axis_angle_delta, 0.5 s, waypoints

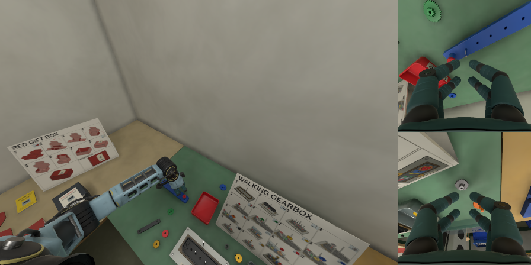R 128 -374 54, -22 22 -95, -70 -72 -1, 17, tips 19 -17 131, 19 17 131, -19 17 131, -19 -17 131. L 458 180 83, 11 -17 -98, 82 58 -1, 14, tips 19 15 131, 19 -15 131, -19 -15 131, -19 15 131. Base. Camera 136 16 779, 74 15 -66, 20 -98 0

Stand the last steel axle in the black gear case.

right position: 0.0 0.0 0.0; gripper: 1.8; thumb: 0.0 -0.1 0.0; index: 0.0 0.0 0.0; middle: 0.0 0.0 0.0; ring: 0.0 0.1 0.0
left position: 0.1 0.2 -3.2; rotation: 0.17 -0.48 0.86 0.9; thumb: 0.0 0.0 0.0; index: 0.0 0.0 0.0; middle: 0.0 0.0 0.0; ring: 0.0 0.0 0.0
base: 0.0 0.0 0.0
